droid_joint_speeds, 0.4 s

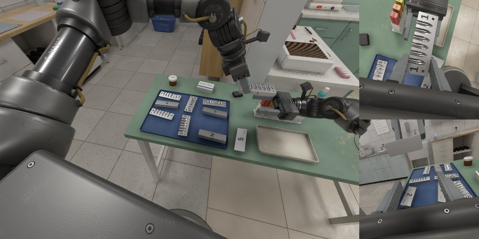R joints 74 28 -85 54 -34 76 -136, 615 -102 162, -26 97 0, 97 26 0, 68. L joints 110 14 -101 87 -51 18 -82, 595 -30 241, 14 -53 -84, -97 -26 0, 40. Torso joints 675. Camera 121 28 565, 58 24 -78, 38 -93 0

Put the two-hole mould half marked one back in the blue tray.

[0.00, 0.00, 0.00, -0.01, 0.00, 0.01, 0.00, 0.38, -0.01, 0.52, -0.02, 0.43, -0.03, -0.02, -0.17, 0.73, 0.001]
